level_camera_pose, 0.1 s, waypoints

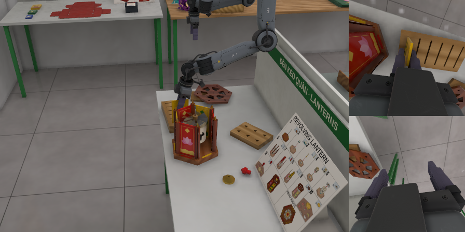R 107 812 2204, 0 100 0, -11 0 99, 94. L 8 944 1568, -25 97 -5, -19 0 98, 14. Base. Camera 1080, -1 54 84, 100 2 0
R527703801500600500489500599094 L502736642475597495481500598014 B500500500

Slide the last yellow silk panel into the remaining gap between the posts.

L502736642475597495480500598006
